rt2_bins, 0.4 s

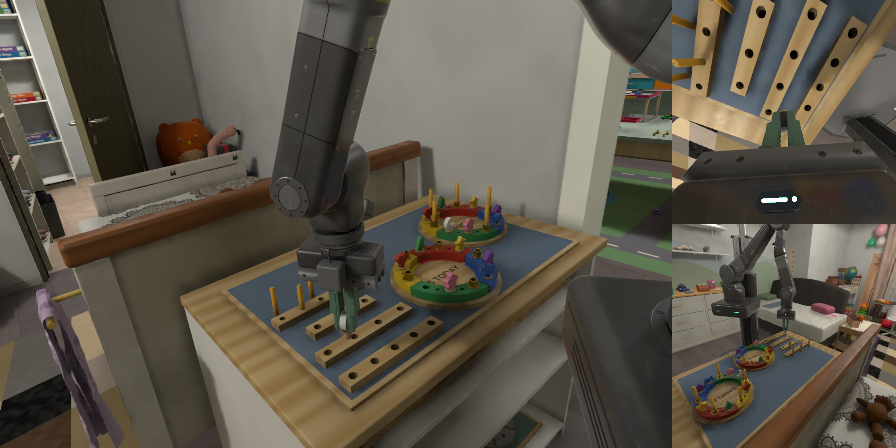R 187 398 78, 0 0 -100, -6 -100 0, 9. Base. Camera -276 232 439, 87 32 -39, 31 -95 -9

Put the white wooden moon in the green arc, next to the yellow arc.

0 188 96 131 128 129 84 255 128 128 128
